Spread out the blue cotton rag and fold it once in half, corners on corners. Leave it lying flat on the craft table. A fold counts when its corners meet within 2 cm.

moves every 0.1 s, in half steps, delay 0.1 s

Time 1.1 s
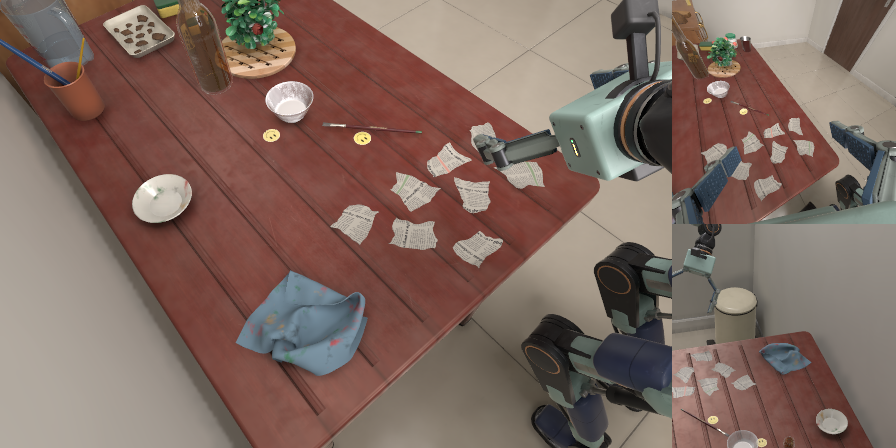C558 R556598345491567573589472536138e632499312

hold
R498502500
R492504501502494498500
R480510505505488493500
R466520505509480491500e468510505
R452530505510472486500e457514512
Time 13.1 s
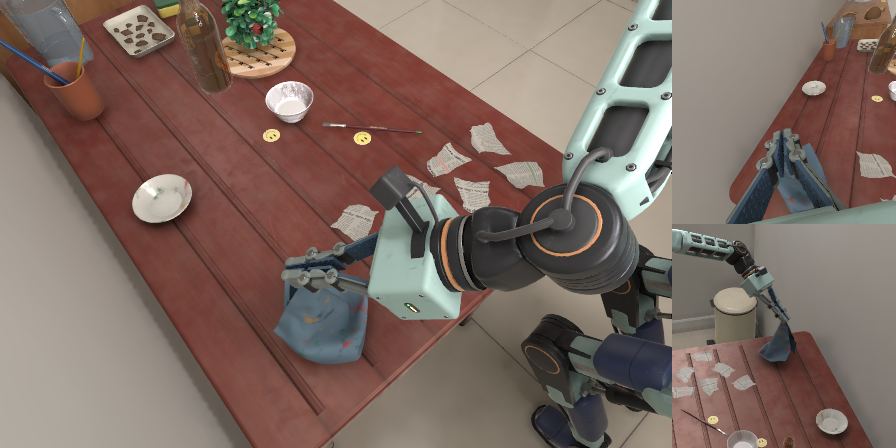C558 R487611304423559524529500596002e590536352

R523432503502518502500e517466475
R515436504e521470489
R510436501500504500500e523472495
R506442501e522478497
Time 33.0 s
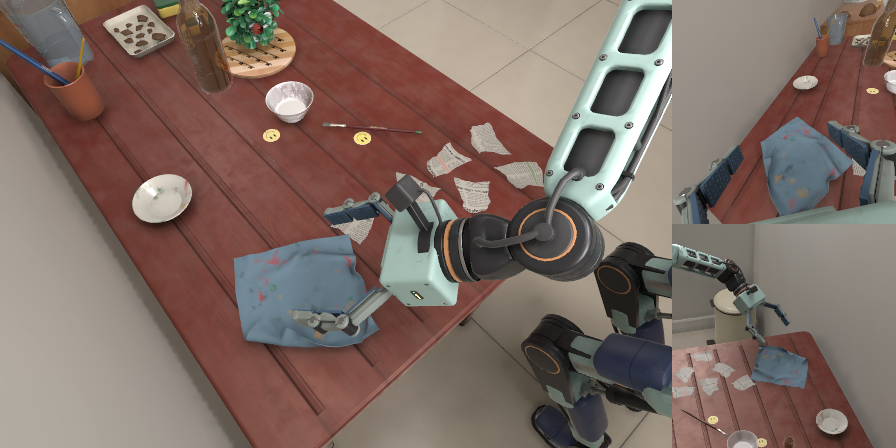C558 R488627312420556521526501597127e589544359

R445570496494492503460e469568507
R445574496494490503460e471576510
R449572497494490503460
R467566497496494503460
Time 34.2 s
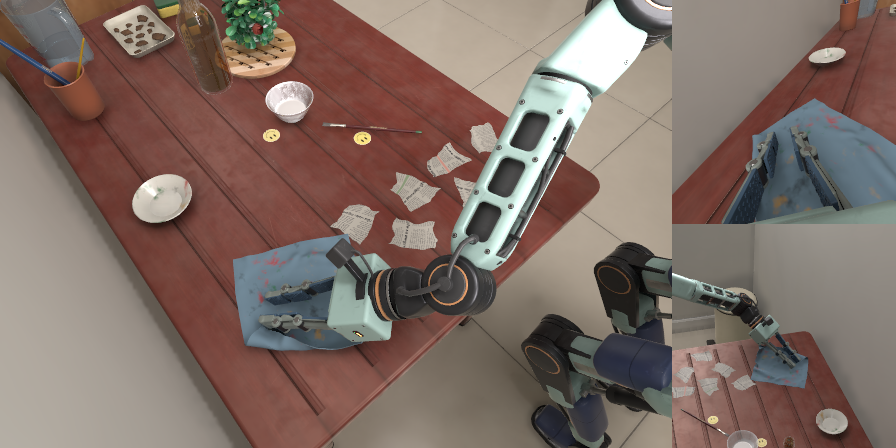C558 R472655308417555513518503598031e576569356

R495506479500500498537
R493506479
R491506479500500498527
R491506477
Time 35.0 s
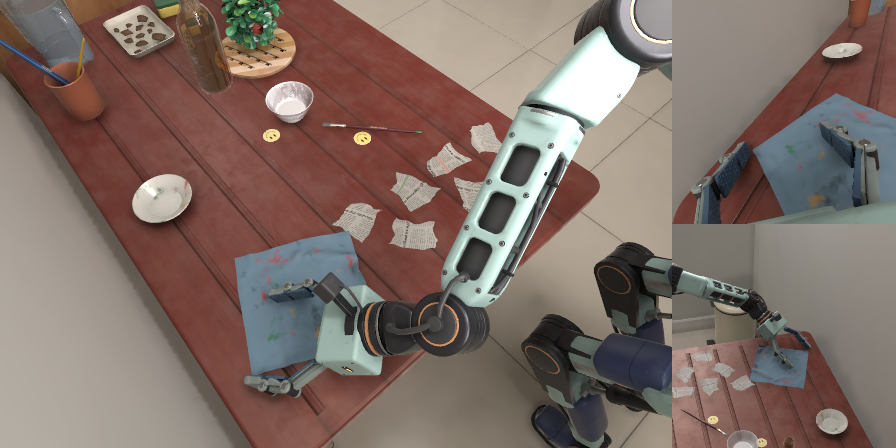C558 R468657298418555514518502598118e572571347

R506454497500500500505e509468507
R525430519500494500500e530442538
R543428534500486498507e547428560
R554432551502482498500e563424574
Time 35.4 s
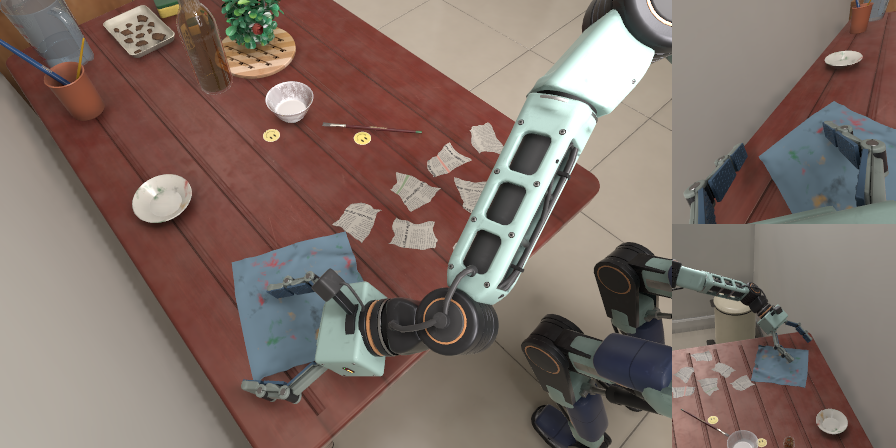C558 R471646299418556511515502599125e577561353

R561438556502480498507e576426576
R563440560502480498500e585428573
R561444558502480498504e590430562
R552452549502482498500
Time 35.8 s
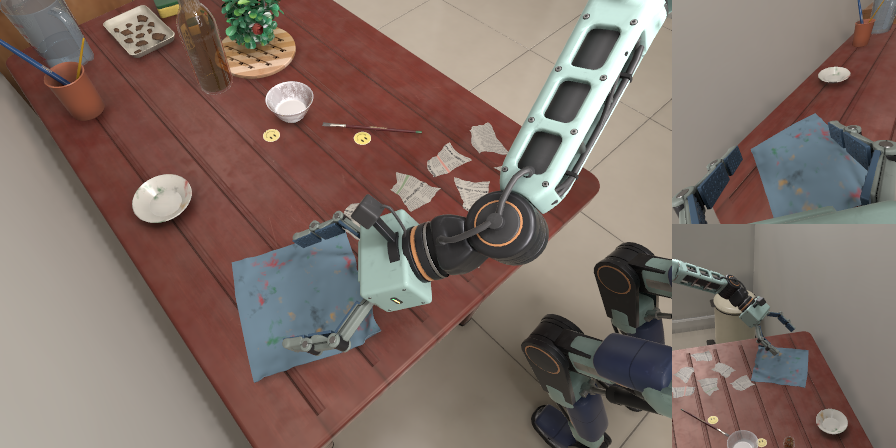C558 R484632311417556500500501600136e594546369

R540464537500486500500
R521482519500492500500
R505494507
hold
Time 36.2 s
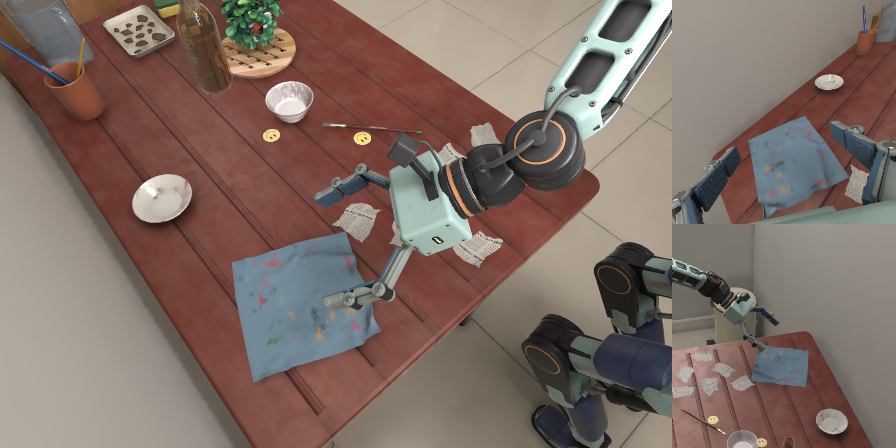C558 R490626318417556493492500600138e603540373

hold
R488518516500496500476
R472540530500490500460
R458558546500486500460
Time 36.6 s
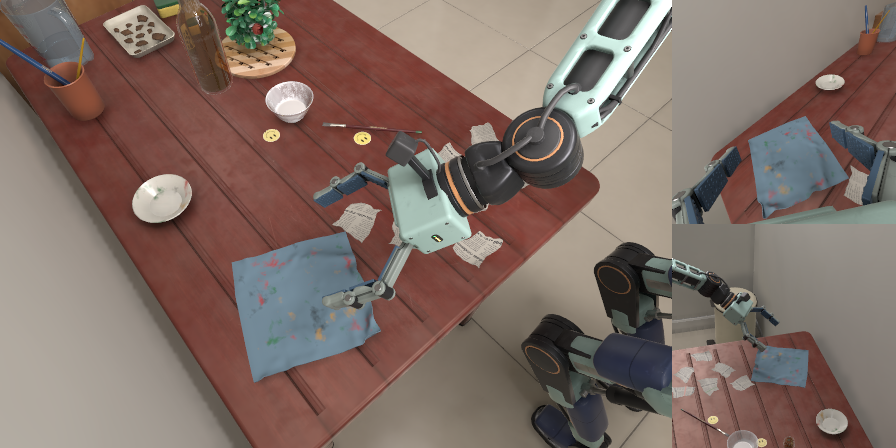C558 R489627319418556492491500600138e603541374

R455564551500482500460
R453570555500482500460e494586539
R455572555500482500460e496598541
R469568537500488502460e497594533
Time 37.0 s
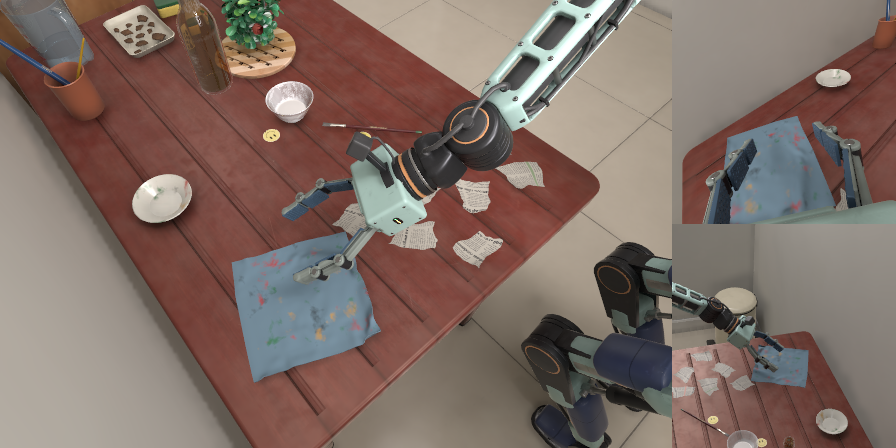C558 R478643331420557481477500597082e600561383

R486560516500496502460e497580523
R495548505500500500470e500564516
R498530500
R500514500
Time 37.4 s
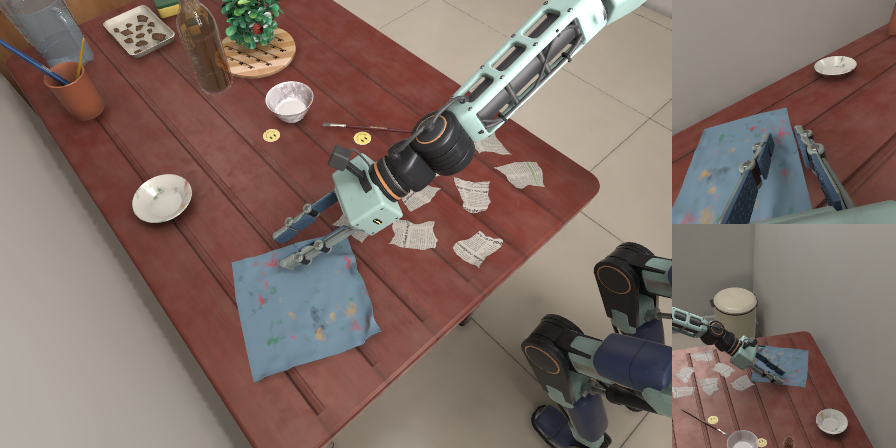C558 R475655335421557478473500596030e600574386

R502508500500500500500
R500508500
hold
R500508500500500500490
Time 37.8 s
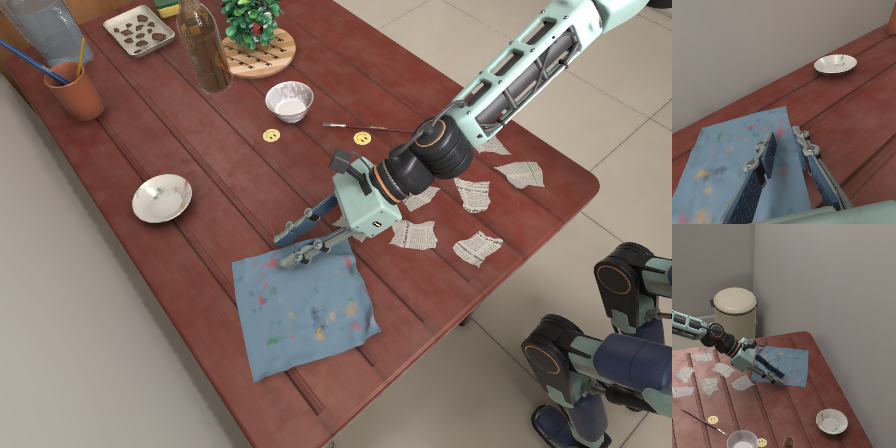C558 R475655335420556478473500596030e600575386

R500508500500500500490
R500508500500500498490
R500508500502500498490
R502508500502500498490
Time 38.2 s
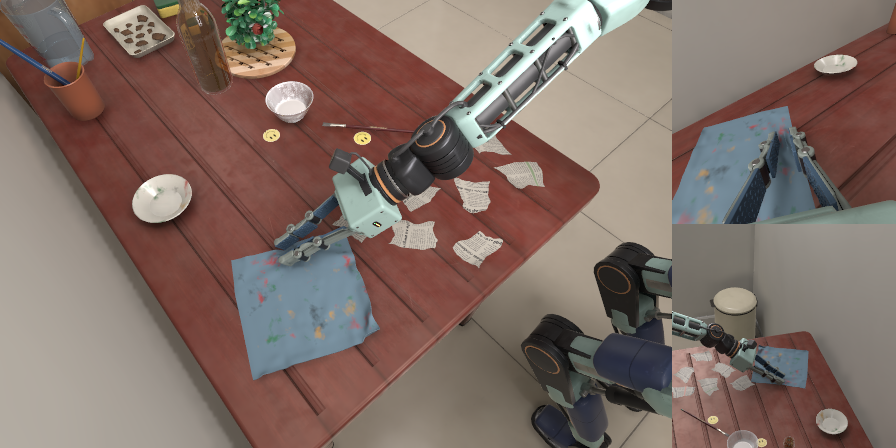C558 R475655335420555478473500596019e600575387

R502506500500500498493
hold
hold
hold
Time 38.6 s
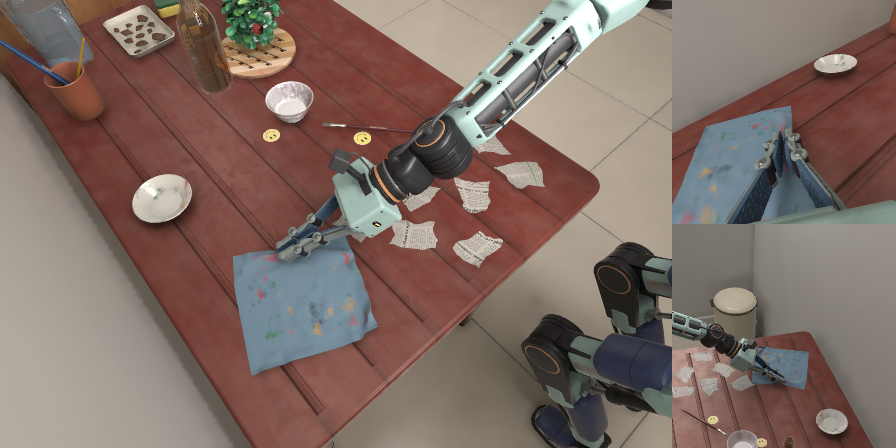C558 R475655335420556478473500596005e600575387

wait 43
R506484469519500503500
R511464436538500509500
R516452413546500512495
R521452408548500513500
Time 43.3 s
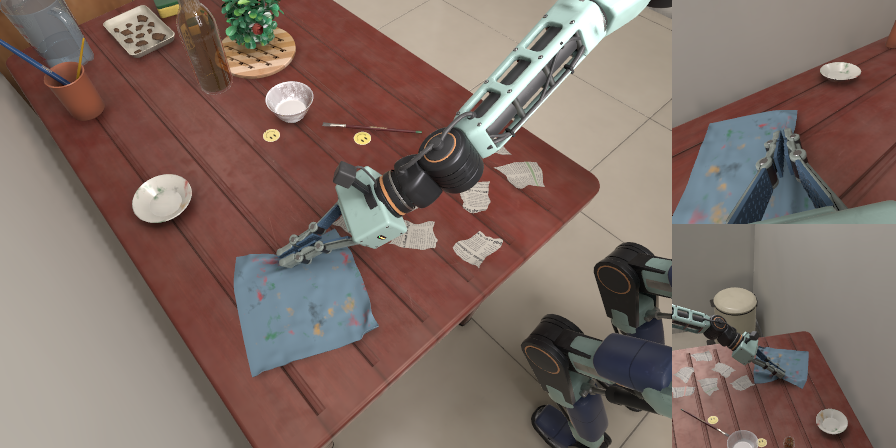C558 R476652328418556485473486595003e598573384

R523464406551500515500e437464424
R524478412551500515500e433480417
R521494418542500512500e438496418
R517508433529500508500
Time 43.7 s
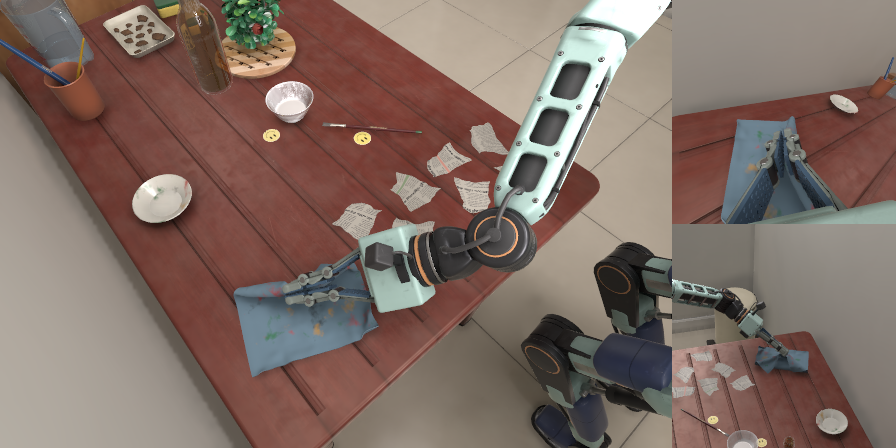C558 R482644306412548506477447581002e582565364

R510510460515500504500
hold
hold
hold
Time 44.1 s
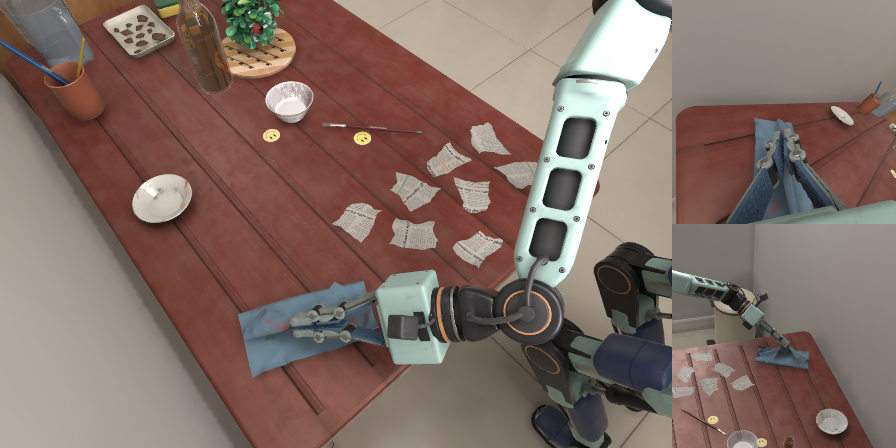C558 R484645300411544511479438576002e578566359

hold
R503514490
R505530479
R506536475
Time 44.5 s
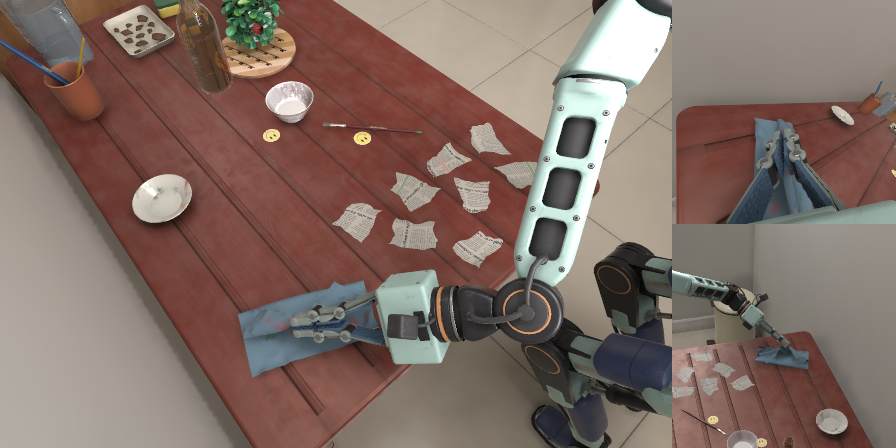C558 R484646299411545511478439576002e578567358

R505530477500500500514e486530486
R502518486
hold
hold
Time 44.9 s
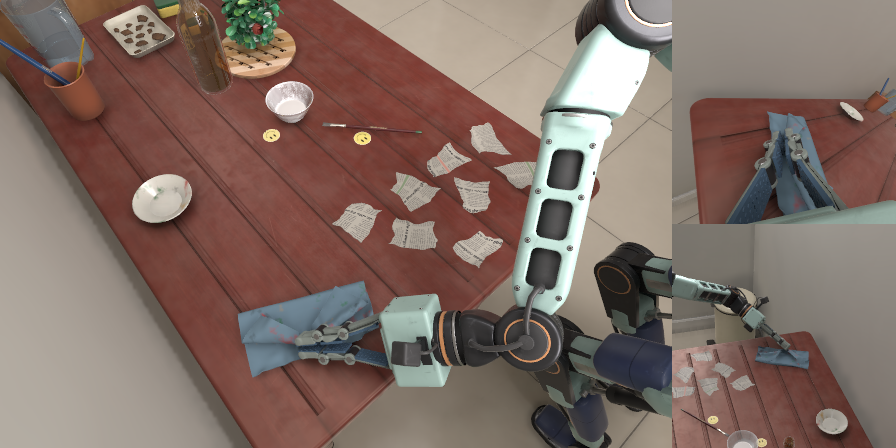C558 R485653294411545511479439576010e575573355

R502496500500500500507
R503474495
R505452495498500500526
R509440505488502498500e524460527
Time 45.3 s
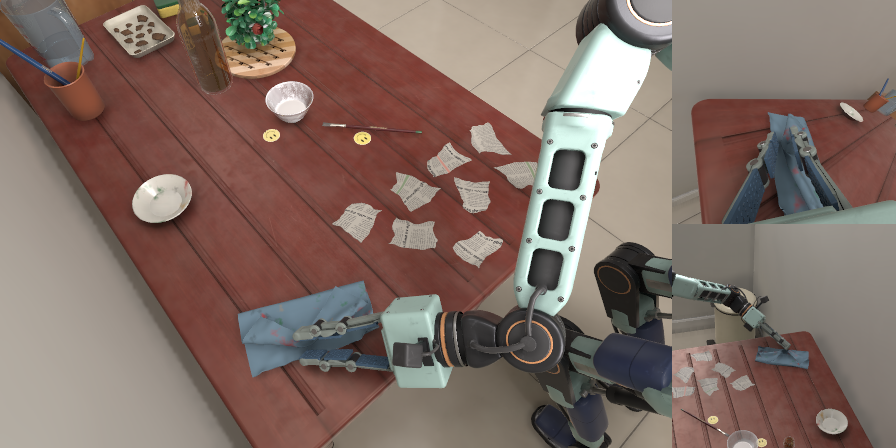C558 R486651294411545511479439576023e575571355

R515442520473506494540e540464553
R521448535460508490540e555470573
R525450545452510489540e567478583
R525454549450512489540e573488583
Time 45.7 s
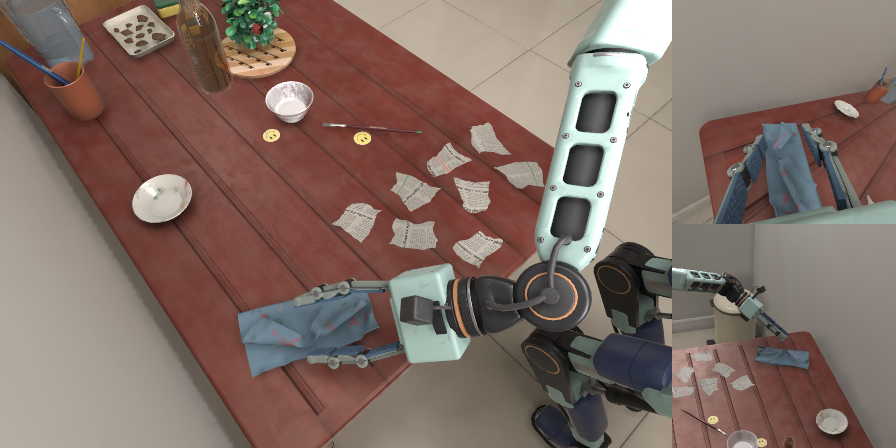C558 R489638298414550505479455587068e583563365

R525456547450510489540e578492578
R522460541456508492540e572496564
R517466534465508493527e560498550
R509482521479504495500
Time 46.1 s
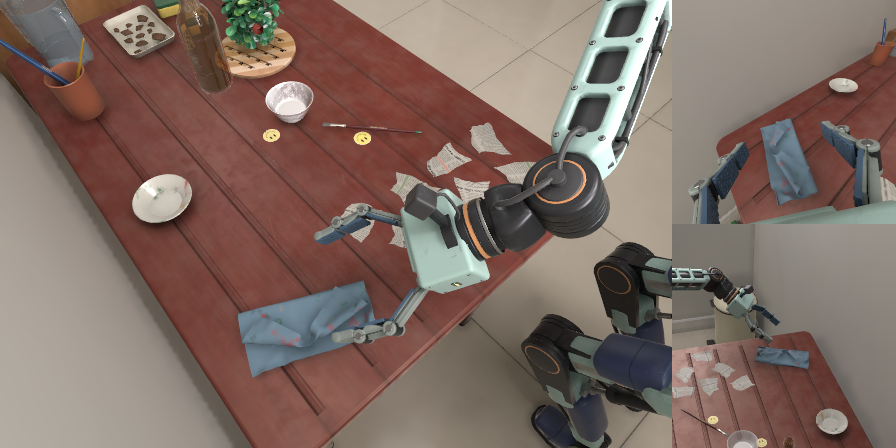C558 R494628308418556493485490598125e599560382

hold
R500500500
hold
hold
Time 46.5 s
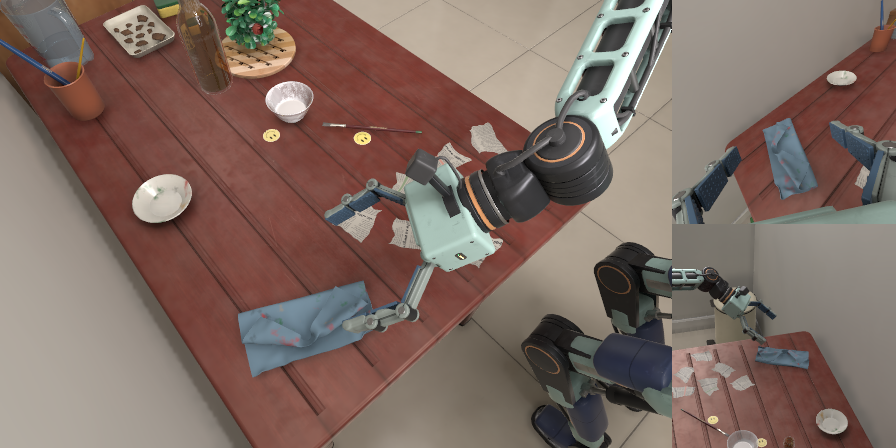C558 R495625310419557489486500599138e604560385

hold
R500502500
hold
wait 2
R479518497498516502470
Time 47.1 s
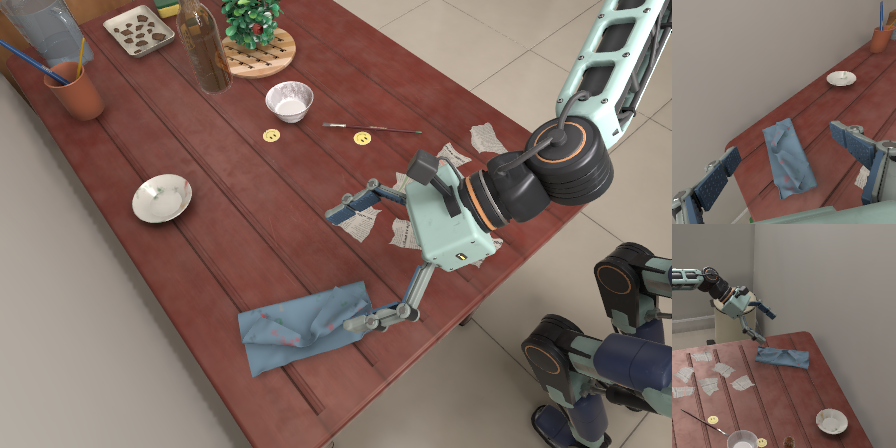C558 R495626310419557489486500599138e604560385

R459538494496532503460
R440556490494542503460
R430562492494550503460e401576417
R428570488494556503460
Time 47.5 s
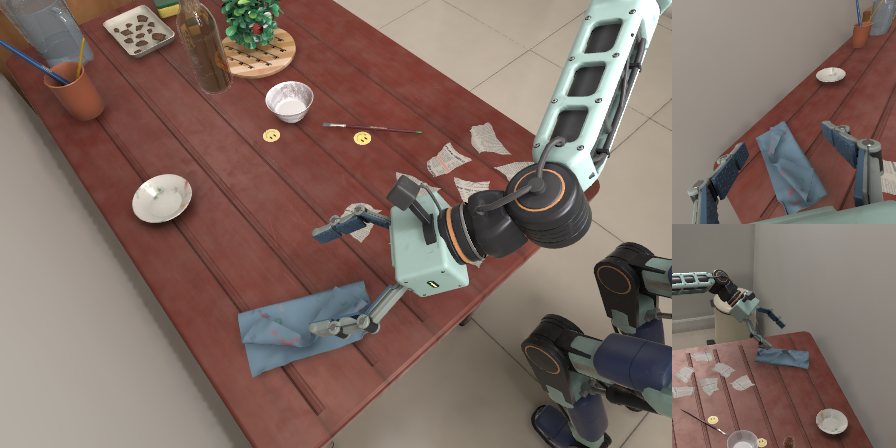C558 R486635309418556507511503599105e586573373

R436568489495552505460
R456568492497534505460e446558419
R479564497498516502460e474550459
R494546501500506500460e490528483
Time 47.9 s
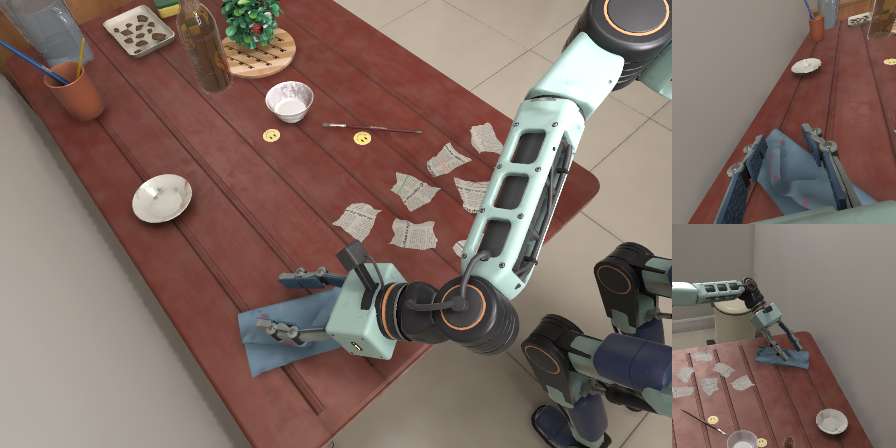C558 R475648307422556530539506592054e575583357

R500530498500500500485e494506489
R499514492502498500500e491496483
R496502486506500497517e491496481
R496500484e491498479
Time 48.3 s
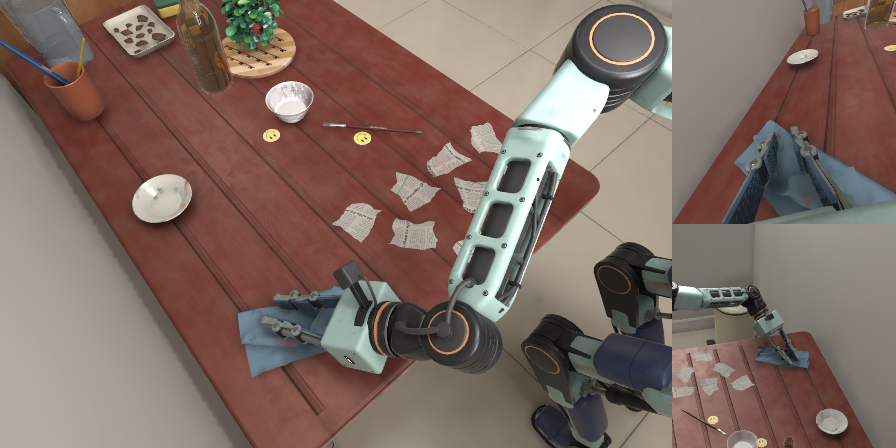C558 R474655307423555532541506591025e573586353

R496500484502500498526e490498483
R494500489502500500500e494504487
R492500487502500500526e494504485
R492500487
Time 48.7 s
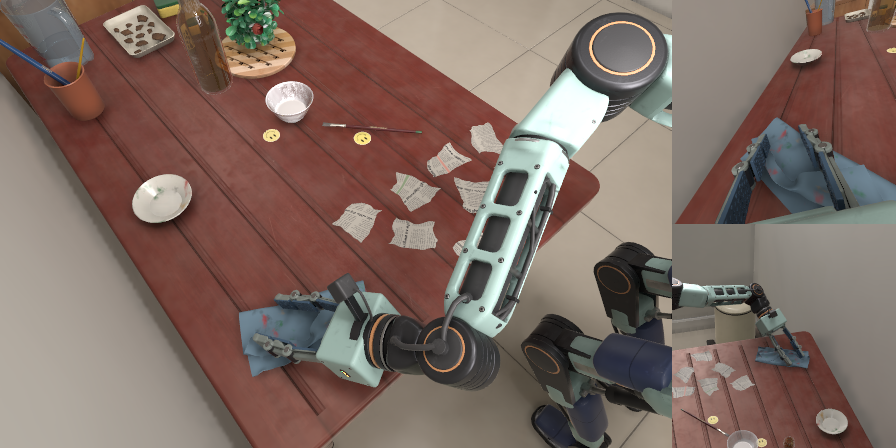C558 R473655304424556533542503591056e571586350

R492500489500500500527
R490502489
R490502487498500500526
R488504488
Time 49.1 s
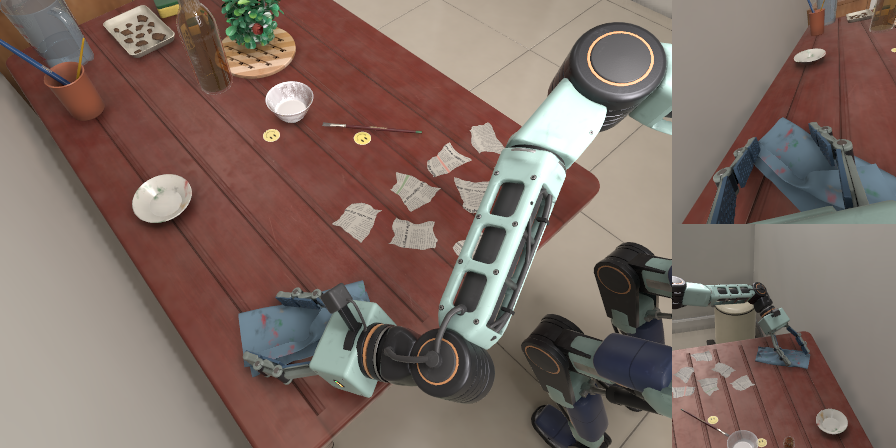C558 R471655301424556534542502591089e570587346

R489500492
R497478494
R508450501500498500507e507476517
R530432512502488500500e522458551
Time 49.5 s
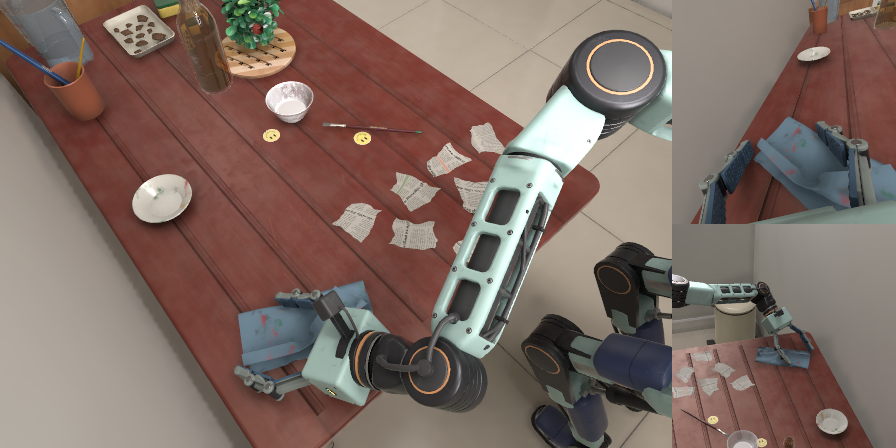C558 R469654299424556533542503591106e569586344

R550432523502476500512e540442583
R563436531502470498500e559436601
R572442536502466498515e576438608
R576446536502464498500e588440603
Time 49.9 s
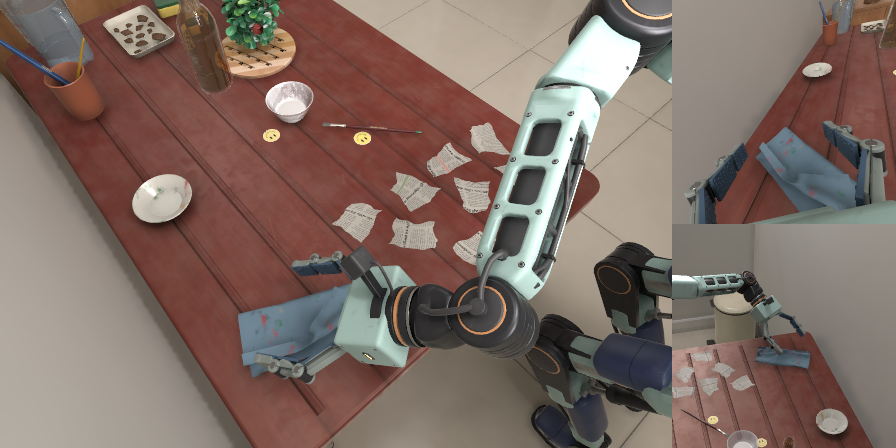C558 R479639303420556522528502596123e577575360

R574446536501464496510e596442593
R561458530501470496500e587450570
R543472520502480498500e565464547
R524484511502488500500e536482523
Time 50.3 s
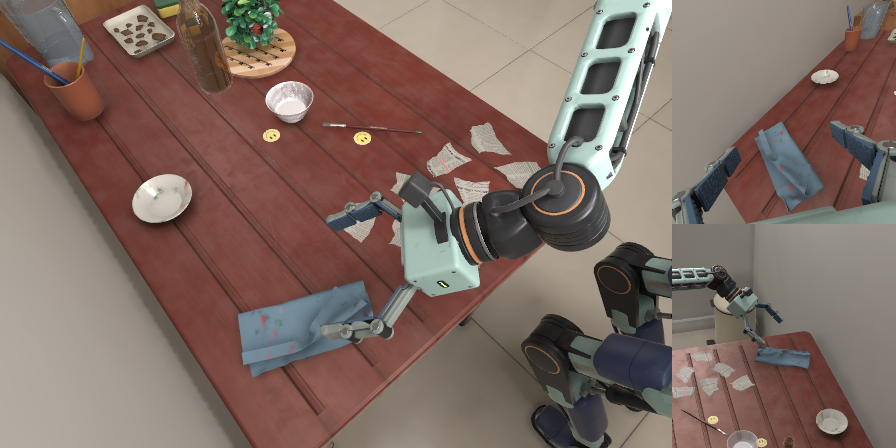C558 R493628311418557502503501600138e596563380

hold
hold
hold
R512520498500492498472
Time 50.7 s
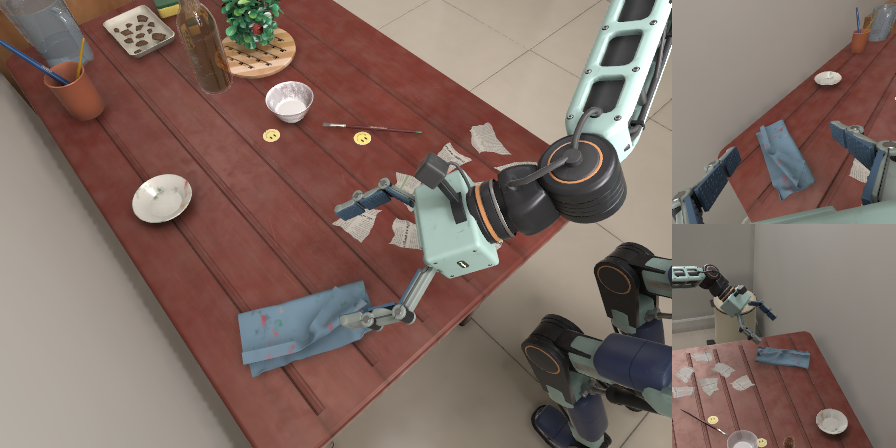C558 R496626312417556498497500600138e601560383

R522542497502484498460
R532562497504476497460e524530527
R538574495503472495460e529540532
R538576497503472495460e529542530
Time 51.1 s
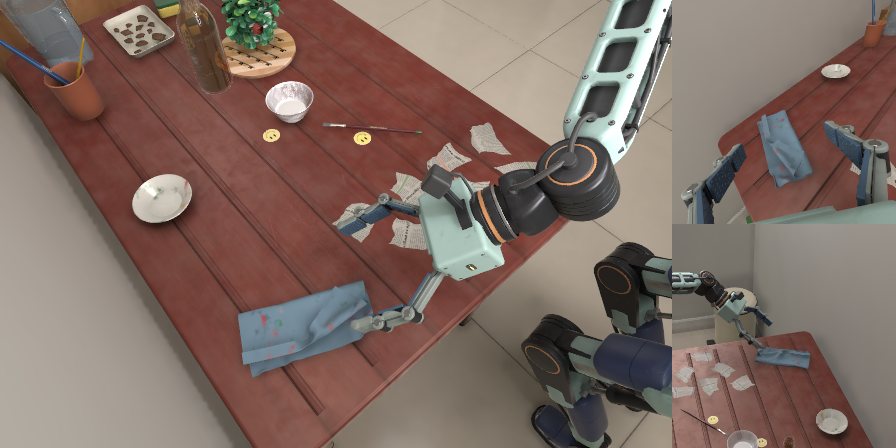C558 R500634311419558490487498599119e604564387

R530572496502476498460
R518564495502486498460
R506552499500496498460
R502538500500500500466
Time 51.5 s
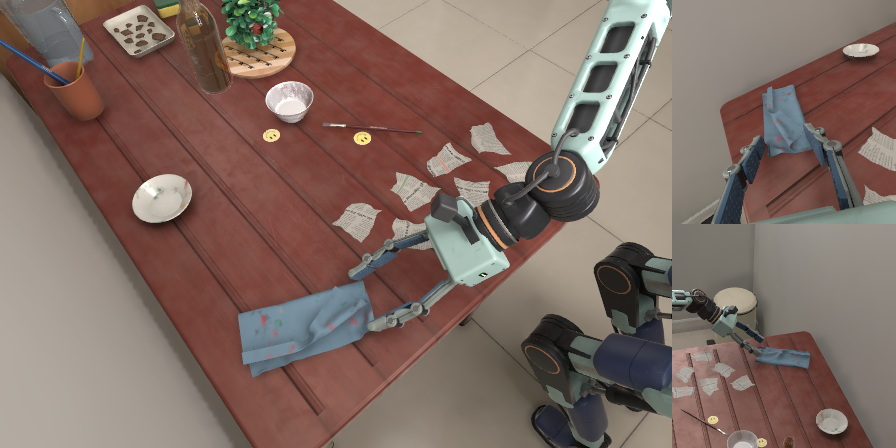C558 R507649311423559478470496595062e608573392

R500524502500500500500
R500512500
hold
hold
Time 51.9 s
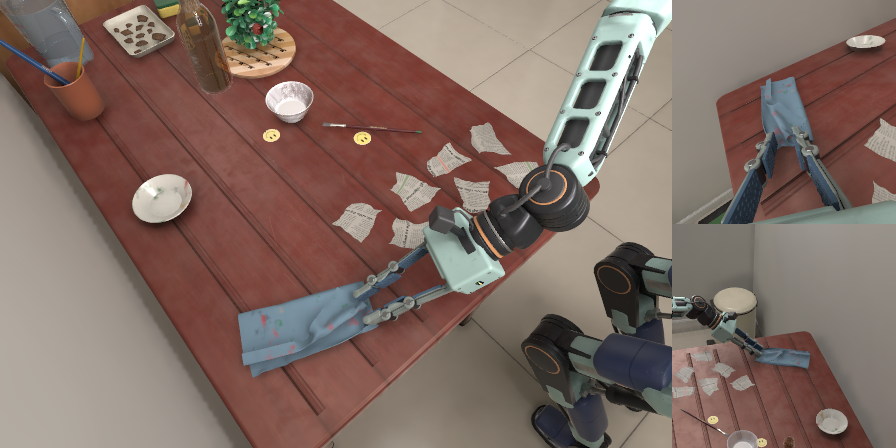C558 R507655311423559477470497595027e608578392

R501508504497500496500
R499508506495500495500
hold
hold
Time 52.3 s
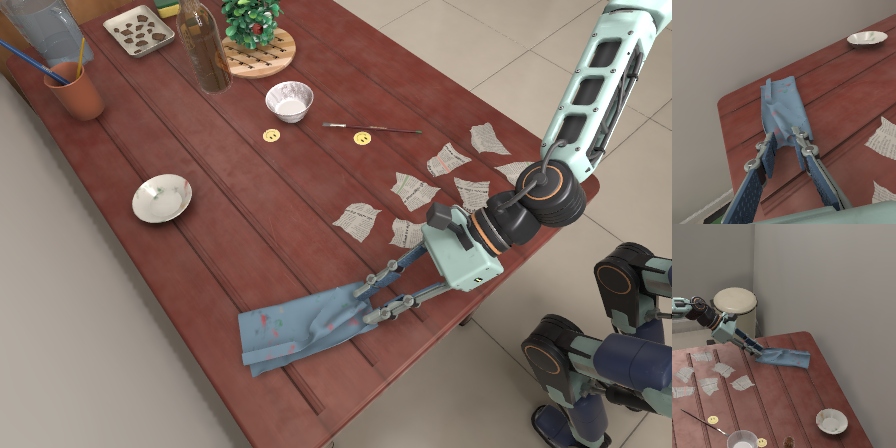C558 R507655311423560476469500595027e608578393

hold
R499508506502502498507
R499506510502502498514
R497506510
R499508508500500498514
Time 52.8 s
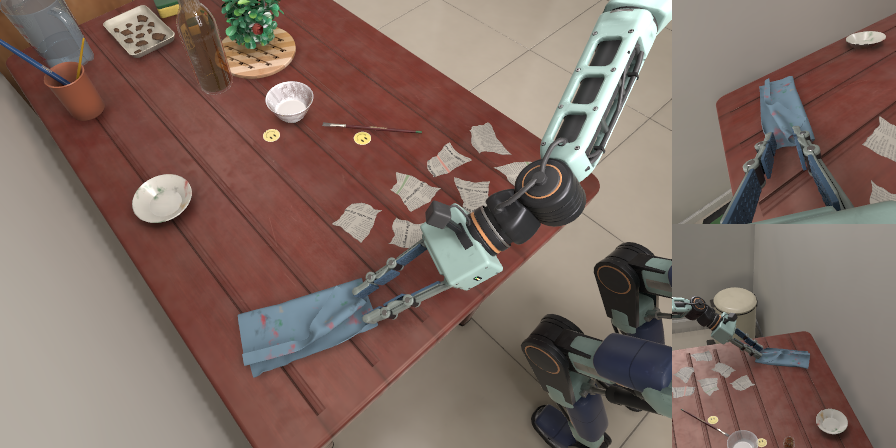C558 R507655312423560476470499595035e609577393

R499508508
R497508510
hold
hold
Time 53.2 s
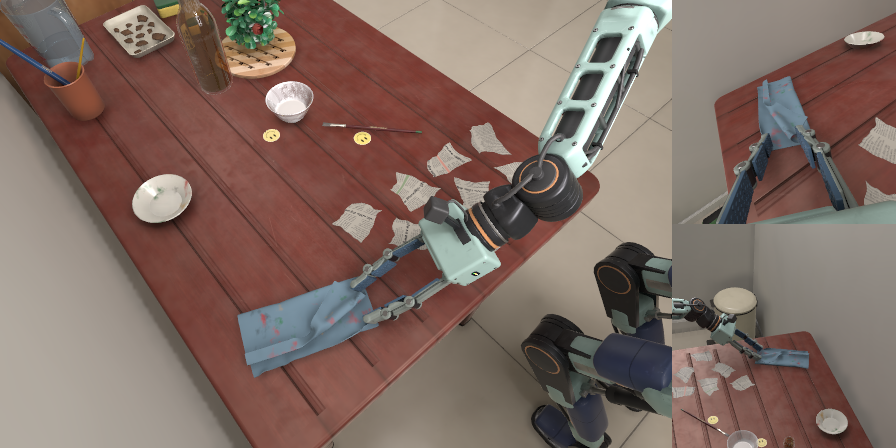C558 R506655313423560476469500595048e610577393

hold
R498480502
R494458503502498498492e503452493
R482454501500484498500e502438488
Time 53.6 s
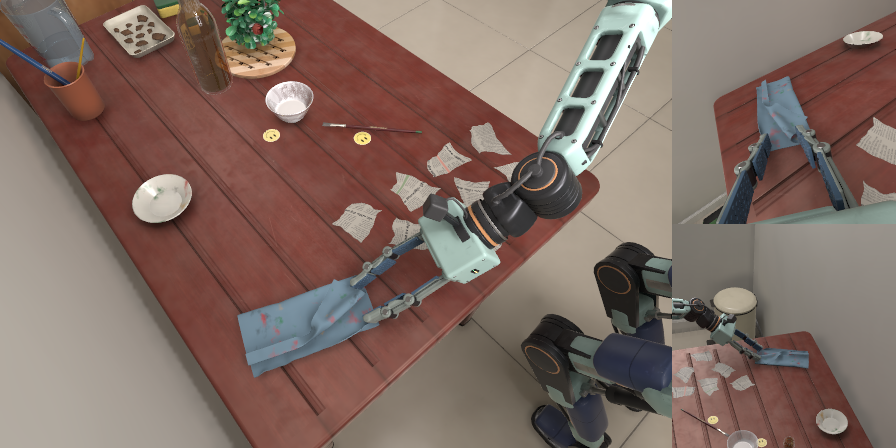C558 R506653314424560476470500595048e610575393

R470472504498470498485e497422478
R458488504495458497500e476410457
R452500507495452497484
R443498510494450499500
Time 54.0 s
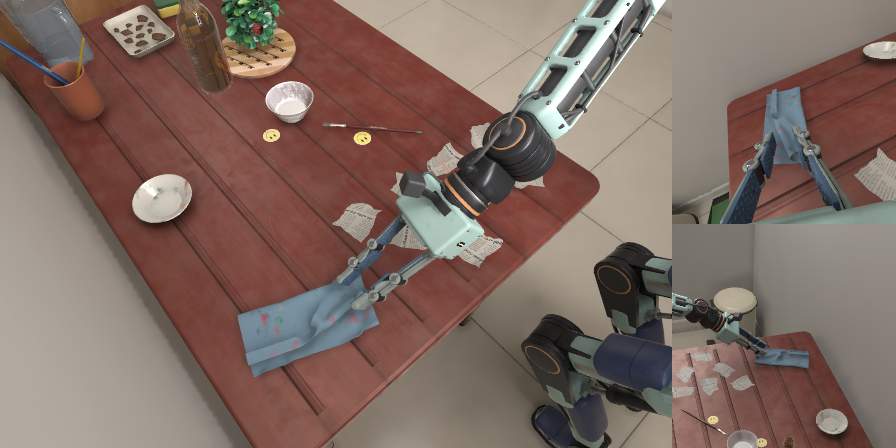C558 R500647314431561460451502587031e608559388

R441494511494448499484
R449498507494450499500
R454506507493452497500e422556438
R460516506495460497500e427572442
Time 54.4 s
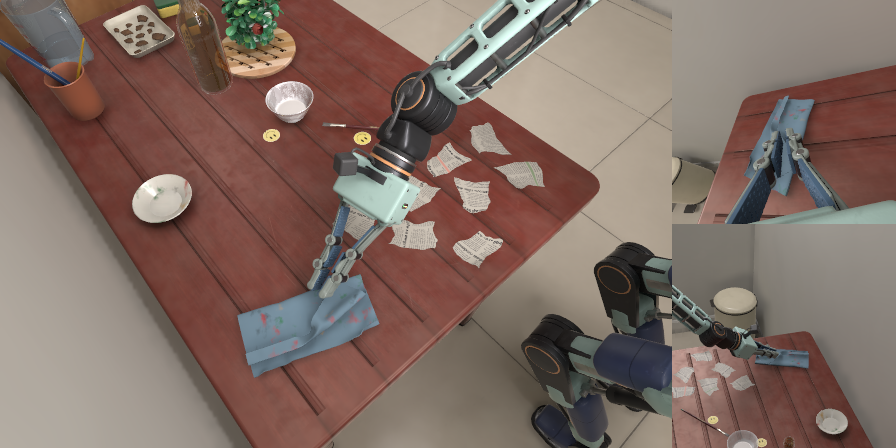C558 R488646316452558434422505562007e591551369

R472530502498474498500e445570457
R486542502500488502500e468554476
R494538503e485534492
R498526500e494518499
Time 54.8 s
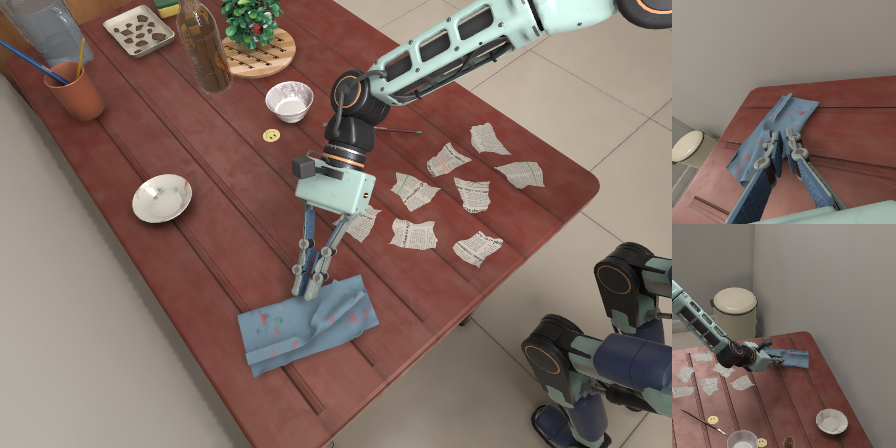C558 R482652316469558425410507543007e578566359

R500510502500502500497
hold
R502510500
R502508500500500498508
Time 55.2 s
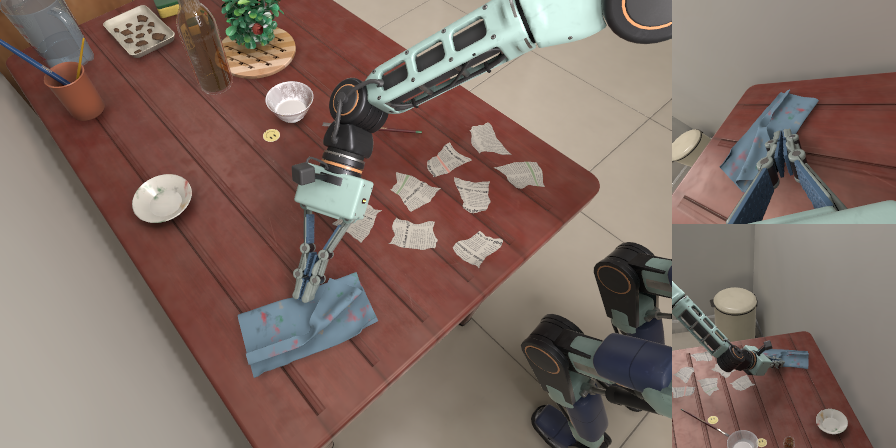C558 R482655316468557424410507543000e578568358

hold
hold
hold
R508508497503500504518
